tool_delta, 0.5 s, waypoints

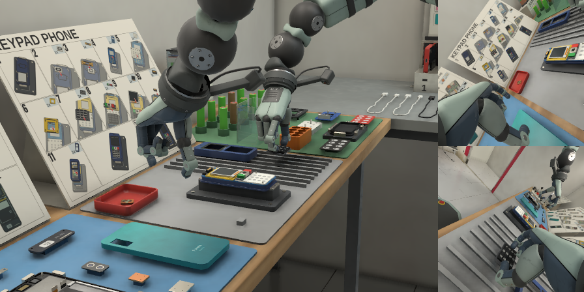R 107 322 1089, 7 100 -5, -46 -1 -89, 18, tips 14 18 91, 14 60 92, 6 37 57, -8 35 51. L -74 256 788, 0 100 -1, 69 0 -72, 40, tips 13 -3 97, 13 -76 98, 5 -36 62, -8 -34 55. Base. Camera 354, -1 28 96, 100 2 0

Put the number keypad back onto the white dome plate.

R527626484500500499485t500503499i500497498m500500500r500500500 L500500500t500500500i500500499m500500500r500500500 B500500500
